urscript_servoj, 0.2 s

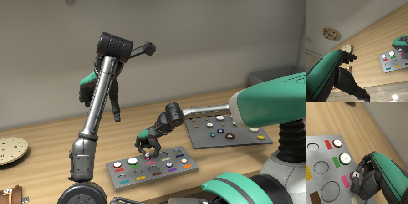R joints 104 16 -87 87 -121 70 -124, 602 75 871, 0 1 -100, 94 34 0, 5, tips 18 32 106, 18 60 108, 6 44 66, -10 42 59, -21 40 54. L joints 121 59 -49 102 84 -115 38, 467 285 1185, 0 0 -100, -100 0 0, 96, tips 15 12 123, 21 -106 124, 4 -106 125, -13 -107 122, -28 -104 102. Torso joints 147. Base. Camera -242 613 1578, 75 -50 -44, -57 -82 -3
servoj([1.8101, 0.2838, -1.5126, 1.5138, -2.1064, 1.2187, -2.1728]) # right
rq_move(241) # right
set_thumb([0.018, 0.032, 0.106]) # right
set_index([0.018, 0.060, 0.108]) # right
set_middle([0.006, 0.044, 0.066]) # right
set_ring([-0.010, 0.042, 0.059]) # right
set_little([-0.021, 0.040, 0.054]) # right
servoj([2.1157, 1.0282, -0.8527, 1.7780, 1.4630, -2.0016, 0.6601]) # left
rq_move(0) # left
set_thumb([0.015, 0.012, 0.123]) # left
set_index([0.021, -0.106, 0.124]) # left
set_middle([0.004, -0.106, 0.125]) # left
set_ring([-0.013, -0.107, 0.122]) # left
set_little([-0.028, -0.104, 0.102]) # left
set_torso([0.147])
set_base([0.000, 0.000, 0.0000])

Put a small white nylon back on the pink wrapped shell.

servoj([1.8042, 0.2871, -1.5173, 1.5165, -2.1124, 1.2127, -2.1697]) # right
rq_move(248) # right
set_thumb([0.018, 0.033, 0.105]) # right
set_index([0.019, 0.057, 0.107]) # right
set_ring([-0.010, 0.041, 0.059]) # right
set_base([0.000, 0.000, 0.0002])
